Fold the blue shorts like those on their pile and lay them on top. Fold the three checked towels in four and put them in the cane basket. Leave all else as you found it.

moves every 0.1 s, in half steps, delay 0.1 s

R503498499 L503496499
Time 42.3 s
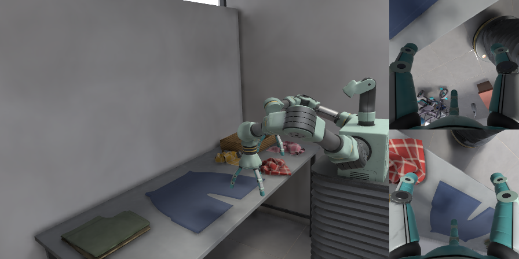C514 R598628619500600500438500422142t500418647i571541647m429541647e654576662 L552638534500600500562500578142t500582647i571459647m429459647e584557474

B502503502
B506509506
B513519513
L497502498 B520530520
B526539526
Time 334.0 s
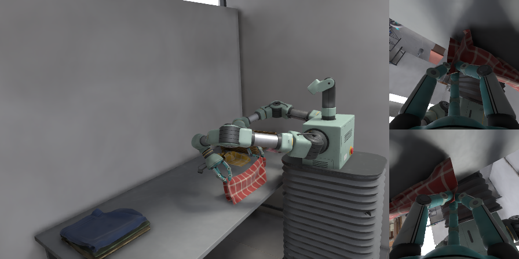C514 R590653663550577460584445497000t500488645i501503646m492503645e628590702 L529654586550577461479555581001t500512645i503500646m490497646e535586551

R468530529504500505500 L466530528504500505500
R468532529504500505500 L468532529504500505500
R469534528505500508500 L471534527505500508500
R470536526505500508500 L471534527505500508500
R472536525505500508500 L473534524505500508500
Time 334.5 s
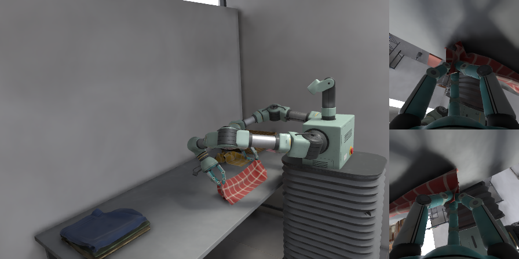C514 R583661669547580463586448496000t500488645i501503646m492503645e624594698 L522661592547580463477552582001t500512645i503499646m490497646e534591559

R473538524506500506500 L473536524505500508500
R477540521506500506500 L475538522505500508500
R478540519507500507500 L477540521505500508500
R482534517505500508500 L481536519506500506500
R486530515 L486530515504500505500
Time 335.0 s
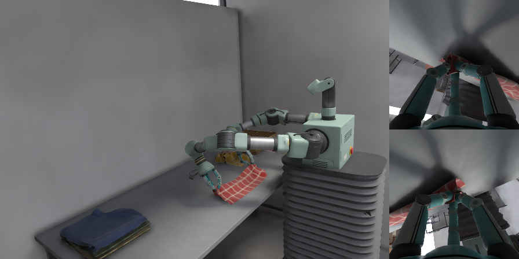C514 R577669673543583466588452494000t500488645i501503646m492503645e620600694 L516669596543583466474548584001t500512645i503499646m490497646e534596564

R490524513504500505500 L489522510
R493518507 L493516507502500504500
R498510503
R502504501
L503498499
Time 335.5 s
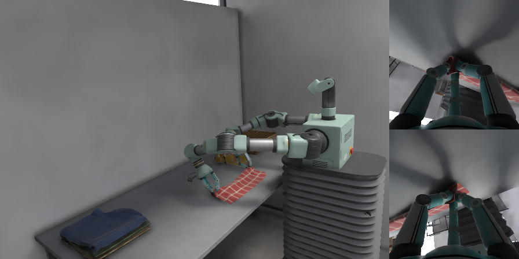C514 R575673675542585467588454493000t500488645i501503646m492503645e619602692 L514673598542585467473546585001t500512645i503499646m490497646e533599566

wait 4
R506496499
hold
hold
R506498499
hold
R506498499
hold
hold
Rt500527481i468479464m532483470 L502498501t500473481i466519464m535518468
R503496502t500510492i487490485m515494487 Lt500490492i486507485m517508486
Rt500486500i517507499m488509500 L501498503t500514500i516490499m490492499
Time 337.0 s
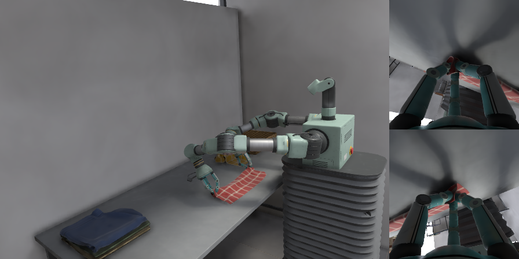C514 R575673675542585467588454493000t500488645i501503646m492503645e619602693 L514673598542585467473546585001t500512645i503499646m490497646e533599567

R501496503t500475502i530515501m476516502 L501496503t500525502i529482501m478485501
R502496504t500473503i533517502m473518504 L497492501t500527503i531481502m474484503
R503492507t500485502i520511502m483510503 L495490497t500514501i520488502m483490502
R505490510t500496500i507504500m494503500 L493488496i507496500m494496500
R507488511t500501500 L493488496t500499500
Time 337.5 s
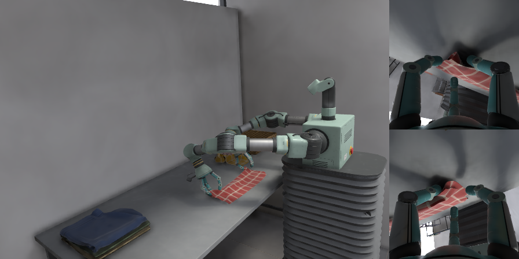C514 R575672676542585467588454493060t500461647i532519646m467519647e619602692 L513672598542585467473546585060t500538646i533481646m467481647e534599568

R509488513m501500500 L493486496m501500500
R507488511 L493488493
R507488511 L493488493i499500500
R507488511 L493488493
R507490511 L493488496
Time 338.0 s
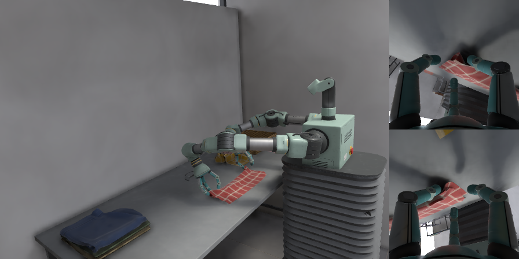C514 R575670679542585467588454493059t500463647i532519646m468519647e619601693 L510671597542585467473546585059t500537646i533481646m468481646e534598568

R507490511 L493488496
L497490498
L499492497
hold
R506496499
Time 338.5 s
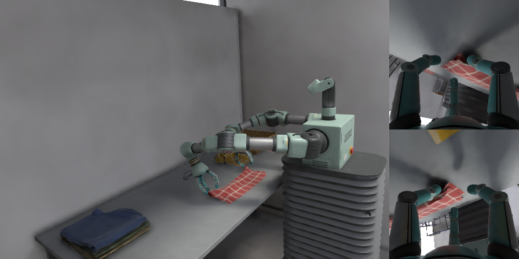C514 R575669680542585467588454493059t500463647i532519646m468519647e620600693 L509669597542585467473546585059t500537646i532481646m468481646e534598569

hold
hold
R511486505505500508500 L497488489505500508500
R515472510509500515500 L492478479510500514500
R525454516517500525500 L484462462520500524500
R533442516525500532500 L482450453526502530500
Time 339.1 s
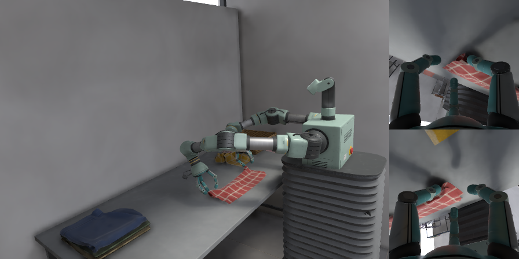C514 R577666682536588471591460491059t500463647i532519646m468519647e624595699 L507667594537588471471541587058t500537646i532481646m468481646e534595562

R547438508529500537500 L485442441529500537500
R559438497531500538500 L491440435531500538500
R577442482529500540500 L502440428531500538500
R592448470528500539500 L511442426531500538500
R593456464524500534500 L517450431526500533500
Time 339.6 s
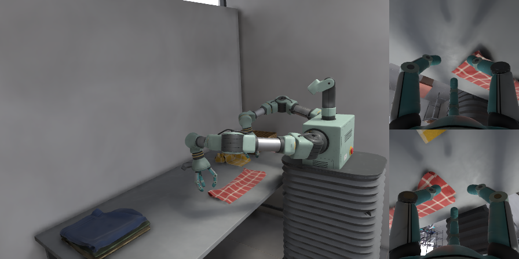C514 R587655682511599491598487486059t500463647i532519646m468519647e645580713 L504656582512599490464514592058t500537646i532481646m468481647e538589530

R583466465519500526500 L520458442521500527500
R555480476511500516500e542472512 L516472463514500516500
R529490487
R509498496502500501500
hold
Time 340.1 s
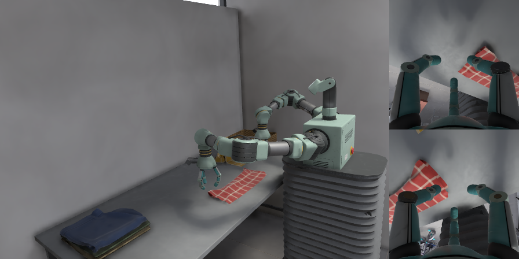C514 R598651677499600499599501485059t500463647i532519646m468519647e655574716 L506651574500600500463500593058t500537646i532481646m468481647e544591515

R503498499
hold
R506496499
Rt500502500i498499500m501499500
R503498499500504500500t500506499i494496499m507496498 L506498501499496502500t500494498i493504498m507504498
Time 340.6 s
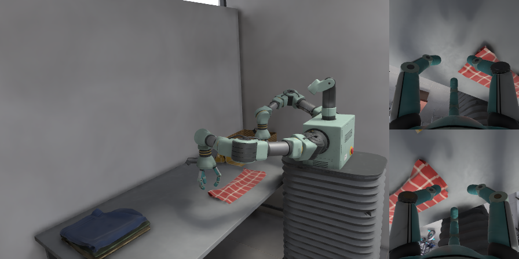C514 R598651677500600500599500485058t500463647i532519646m468519647e655574716 L506651574500600500463500593058t500537646i532481646m468481647e544591515

R500498496500510500500t500502500i498499500m501499500 L508498503499490502500t500498500i498501500m502501500
R499500490500518500500t500506498i493496498m508495498 L514498504500484500500t500493499i491506498m509506498
R500500486500524500500t500498501i502501501m498501501 L518498504500476500500t500501501i502499501m498499501
R497502482500530500500t500498501i502501501 L525500506500470500500t500502501
R497504479500536500500t500497501 L528502508500462500500
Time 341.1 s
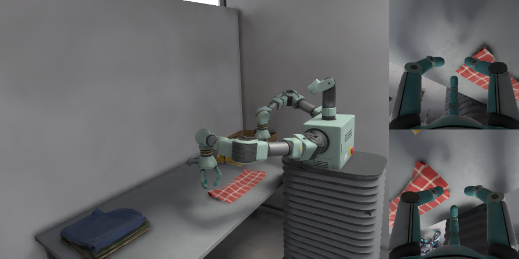C514 R597651676500600500596500474051t500466647i529517646m472516646e653574715 L508651575500600500453500588050t500533646i528484646m472484646e544591514

R496506476500542500500 L531506510500458500500
R497508475500546500500 L533508511500454500500
R496510472500548500500 L536510511500452500500
R496512472500548500500 L536512511500452500500
R495514471500550500500 L538512512500452500500
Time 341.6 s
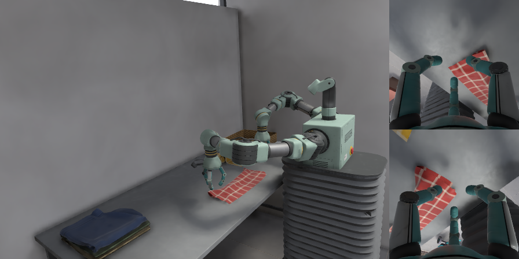C514 R596653670500600500584500445053t500465647i530517647m470517647e649576713 L514654577500600500428500569054t500535647i530482646m470483647e545593513

R495516473500550500500 L538514512500452500500
R494518472500550500500 L538516512500450500500
R495518473500548500500 L535516512500450500500
R494518472500548500500 L535518512500450500500
R495520473500548500500 L535518512500452500500
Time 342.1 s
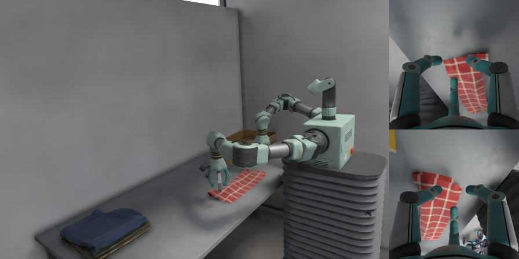C514 R594657665500600500560500420053t500465647i530517647m470517647e644580712 L521657579500600500409500541054t500535647i530482646m470483647e544596513

R494520472500548500500 L536520513500452500500
R495522473499550502500 L538520512500452500500
R495522473499550502500 L538522512500450500500
R495522473500550500500 L536522513502450501500
R494526472500548500500 L536524513500450500500
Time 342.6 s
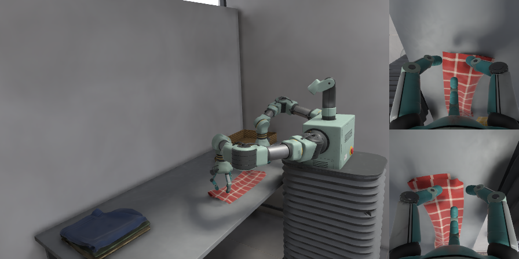C514 R593662659500600500530500405053t500465647i530517647m470517647e639585710 L528662582500600500400500508054t500535647i530482646m470483647e544598514

R494528472500548500500 L535528512500452500500
R495532473500546500500 L533530511500454500500
R496532476500544500500 L533532511500456500500
R497530479500538500500 L531528510500460500500e494508510
R496524483499532502500 L527524510502466501500
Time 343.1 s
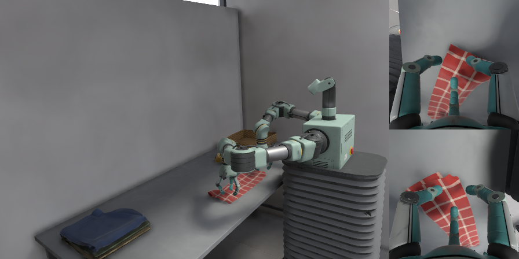C514 R591668654501600500498500400053t500465647i530517647m470517647e634591707 L534669584500600499403500476054t500535647i530482646m470483647e543601515

R497520486501526503500 L520518506502474501500
R499514490501520503500 L516514505500482500500
R500508493500512500500 L511506502500490500500
L506502501500494500500
hold
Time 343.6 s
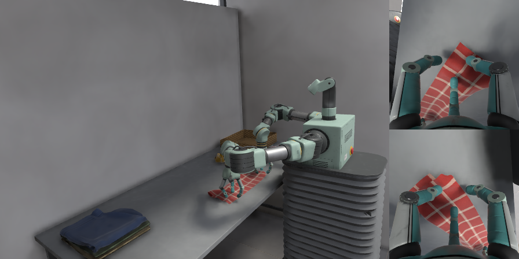C514 R590672652500600500485500401053t500465647i530517647m470517647e632594706 L537672585500600500407500464054t500535647i530482646m470483647e542602516

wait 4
R502498501
hold
hold
R502502501 L503500502
R506508499 L504508500
R507516497 L506514501
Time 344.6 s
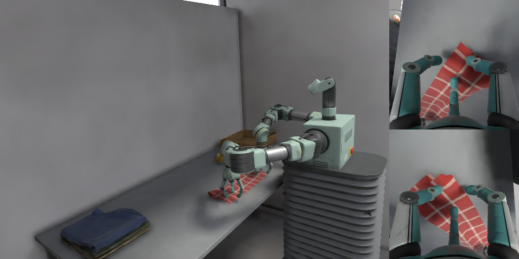C514 R590672652500600500485500401053t500465647i530517647m470517647e632595706 L537672585500600500407500463054t500535647i530482646m470483647e542602516

R509520496 L506518501
R508522495 L506520501
R508522495 L506520501
R508518495 L506518501
R507514497 L504512500
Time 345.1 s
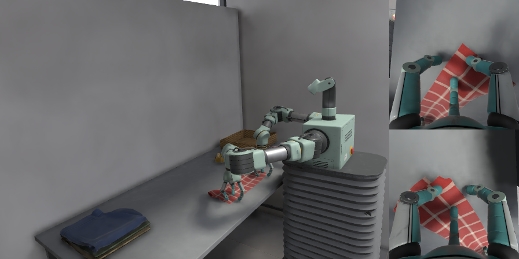C514 R591677651500600500485500401053t500465647i530517647m470517647e631598706 L538677586500600500407500463054t500535647i530482646m470483647e542604517

R506508499 L504508500
R504508500
R504506500 L503506499
L503504499
R504504500 Lm499499501
Rm500501501
hold
Rm500502501
Lm498499501
hold
Lm498498501
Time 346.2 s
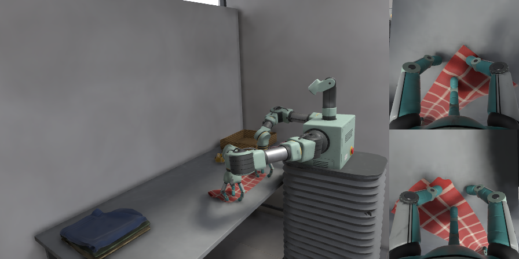C514 R591677651499600500485500401053t500465646i530517647m470517646e631598706 L538677586499600500407499463053t500535647i530482646m470483646e542604517

Lm498498502
R503504499t500504500i496498500m503499500 Lt500496500i497502500m502501501
Rt500505500m504498500 Lt500495500i496502500m503502501
R499504497i496497500 L503504502t500495500i496502500m504502500
R499504497t500504500i496497500m504498500 L505504503t500495500i496502500m504502500
R498504496t500504500i496498500m504498500 L504504505t500495500i496502500m504502500
R497504498t500504500i495498500 L504504505t500496500i496502500m504502500
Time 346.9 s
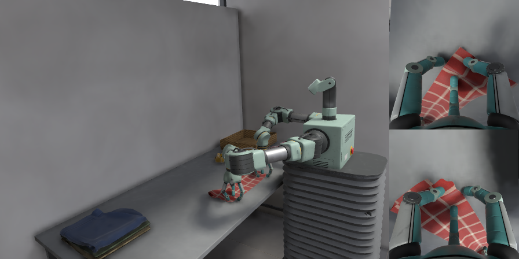C514 R591677651499600500485500401041t500472646i524514647m474515646e631599706 L538677587499600501407499463041t500527646i525485646m475485646e541604517

R497502498t500504501i495498500m503498501 L505504503t500496500i496502500m504502500
R497504498t500504501i496497500m503499501 L505504503t500496500i496503500
R498504496t500504501i496497500m503498501 L505502503t500496500i496503500m503502500
R498504496t500505500i496497500m504498500 L504504505t500496500i496503500
R498504496t500505500i495498500m504498500 L506504506t500497501i496502500m503502501
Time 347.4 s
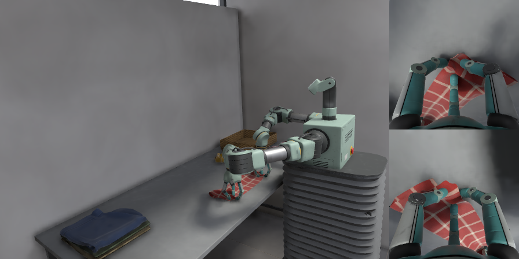C514 R590677650500600500485500401029t500478647i518510647m478512646e630598705 L538677588499600500407499463029t500521646i519489646m479488646e541604519

R497504498t500505500i495498500m504498500 L506504506t500497501i496502500
R497504498t500505500i495497500m504498500 L506504506t500497501i496502500m503502501
R497504498500500500500t500505500i495497500m504498500 L504504505t500496500i496503500m503502500
R497504498t500504500i495497499m504498500 L504504505t500496500i496503500m504502500
R497504498t500504500i495497499m504498500 L504504505t500496500i495503500
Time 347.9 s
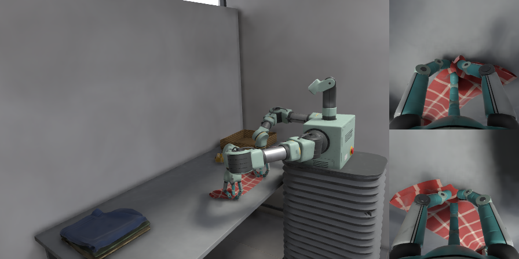C514 R588677650500600500485500401014t500487646i511507647m484509646e629599704 L538677589499600500407499463017t500515646i514492647m484491646e540604520

Rt500504501i495497500 L504504505t500496501i495503500m503502501
R499504497t500504500m503498500 L504504505t500496500i494503499m503502500
R498504496t500504500i495497499m503498500 L507504504t500496500i494503499m504502500
Rt500505500i494496499m504498500 L507504504t500495500i495503499m504502500
R495504497t500499500i494496499m504498500 L505504503t500501500i495503499m504502500
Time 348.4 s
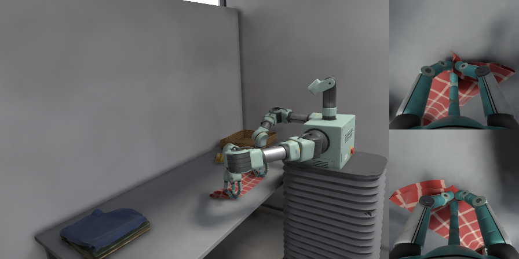C514 R587677650500600500485500401006t500491647i508505648m487507646e628599703 L539677590499600500407499463008t500510647i509494648m488492647e540604521

Rt500499500i498498499m504498500 L505506503t500501500i494504499m504503500
Rm504497500 L503506502i493504499m505503500
R500504500m504497500 L502504501t500494497i490505494m507504496
Rm505497500 Lt500479489i474514480m523513484
Rt500502499i496498498m502499499 Lt500468479i463521463m535519468
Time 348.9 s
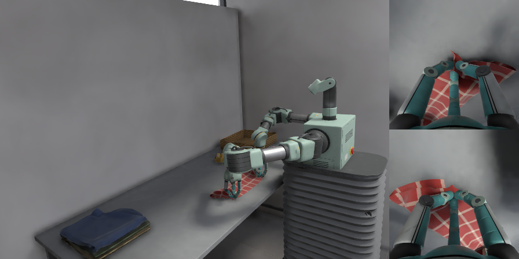C514 R587677649500600500485500401004t500490647i508504648m491505647e628599703 L539677591499600500407499463004t500511647i507496648m491495646e539604522

Rt500515492i480489486m517490488 Lt500466475i460523457m537521463
Rt500526483i466482471m530482474
Rt500533475i459478457m538478461
Lm534521465
Rt500529478
Rt500524481i461481459
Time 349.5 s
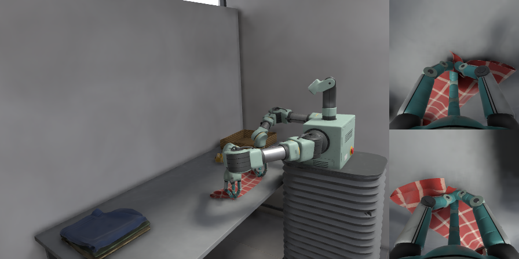C514 R587677649500600500485500401000t500499642i506500646m495505645e628599703 L539677591499600500407499463002t500510646i507496648m493495645e539604522

R502500501t500522483m531477465
Ri461480459
hold
Rm531477465
R504500500t500512490i470486473m522483477
R508500503t500488501i497501493m497498495
R511500502t500475504i520515499m475510501
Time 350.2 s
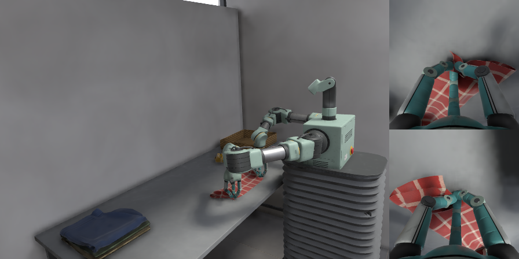C514 R587677649500600500485500401000t500497641i508501646m498507644e628599703 L539677591499600500407499463002t500510646i507496648m493495645e539604522

R511500502t500468506i523517501m472512503
R509498501t500469504m476510504
R509498501t500482502m486505502
R510500504t500489501m490504502
R510500504i502502500m492504501
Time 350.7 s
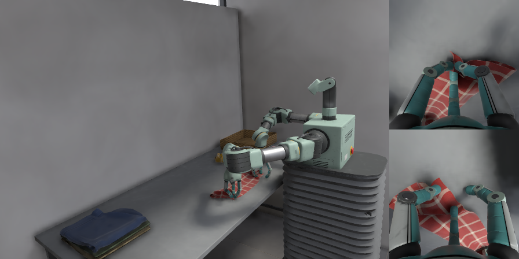C514 R589677650500600500485500401055t500461646i530517647m472516646e629599704 L539677591499600500407499463002t500510646i507496648m493495645e539604522

R510502504i501501500m492504501
R510502504t500502500i495497499m502499500
R510502504t500511498i486492496m513493497
R510500504t500519495i478487491m523487492
R511500502t500520494i478488490m523487490
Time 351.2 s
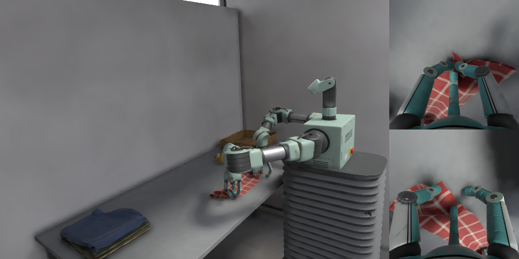C514 R590678650500600500485500401033t500470645i518511643m480511643e630599705 L539677591499600500407499463002t500510646i507496648m493495645e539604522

R509500501t500495502i512507504m489506504
R511500502t500487504i520512507m481511507
R511500502t500487504
R510502504t500492502m490506502
R510504504m493505501
